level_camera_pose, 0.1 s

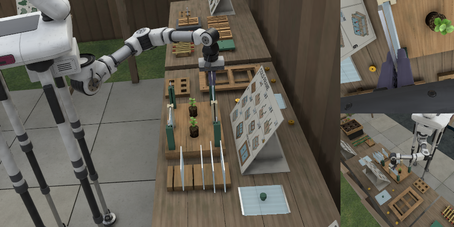R 98 844 1453, 0 100 0, -100 0 3, 3. Base. Camera 1058, -6 56 82, 99 11 0
R525711613500600500400500503003 B500500500

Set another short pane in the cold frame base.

R525720613500600500400500503000
